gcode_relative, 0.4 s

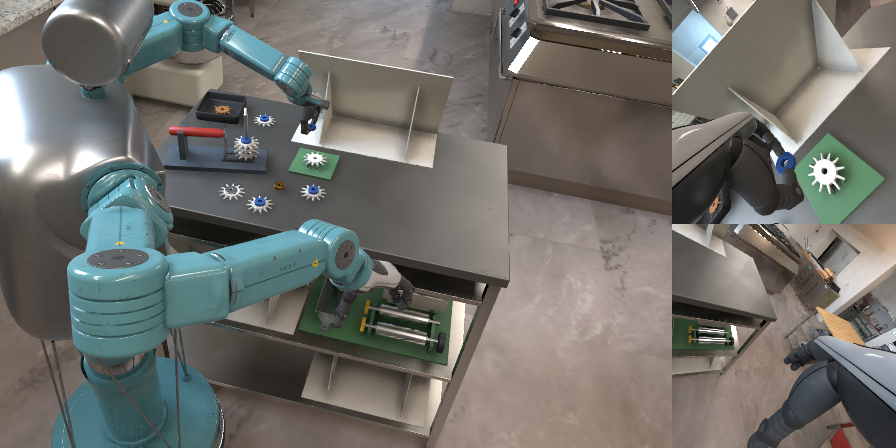R 386 -442 197, 0 0 -100, 100 0 0, 96, tips 15 -12 123, 21 106 124, 4 106 125. L 600 217 115, -1 0 -100, -73 -69 0, 12, tips 18 -28 106, 17 -64 108, 6 -45 63. Base. Camera 2 -919 904, 40 64 -66, 88 -46 9

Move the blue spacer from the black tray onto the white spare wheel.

T2 G91 G1 X17.0 Y-7.5 Z-41.1 A-0.1 B0.2 C4.5 S0.0
